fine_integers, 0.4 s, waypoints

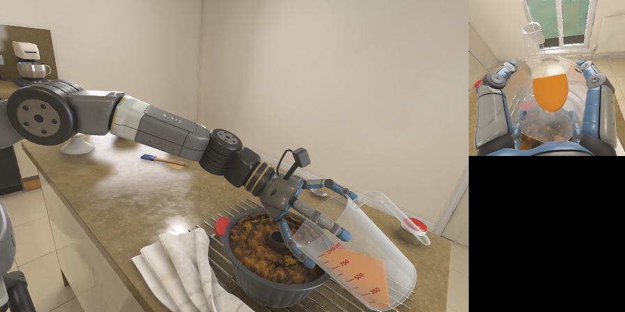R 481 -551 1130, 29 -89 -35, -61 12 -78, 114, tips 0 -62 124, 61 0 124, 0 65 124, -61 0 124. Camera 110 -634 1384, 71 58 -39, 67 -74 10
48075,-55131,113026,10581,-22313,16895,11363,0,-6177,12372,6131,0,12376,0,6526,12390,-6121,0,12360

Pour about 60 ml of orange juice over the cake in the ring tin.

48175,-54983,113280,10560,-22265,16958,9804,-200,-2947,12364,2732,-1100,12375,-1200,4026,12690,-1121,-1000,11560
